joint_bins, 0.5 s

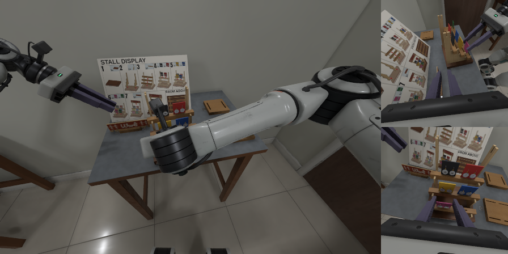R joints 96 7 -98 118 -134 86 98, 451 85 902, 69 22 -69, 31 -95 0, 53. L joints 70 57 -45 72 -68 93 -61, 545 301 972, 15 -69 -70, -98 -22 0, 20. Torso joints 273. Base. Head 1 44. Camera 152 1 1246, 72 1 -69, 1 -100 0

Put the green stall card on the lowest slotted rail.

142 147 145 149 147 137 123 105 127 128 128 128 128 127 128 39 130 128 128 128 128 128
